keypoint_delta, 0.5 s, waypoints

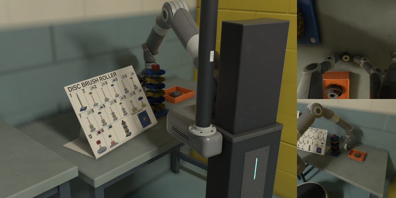R 8 628 1788, 0 100 0, -68 0 73, 43, tips 0 -34 175, 30 125 157, 0 32 178, -30 125 157. Base. Camera 651, 0 34 94, 100 0 0

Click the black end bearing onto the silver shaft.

R500501500492500509508500491t500506500i500499501m500493500r500500500 B500500500
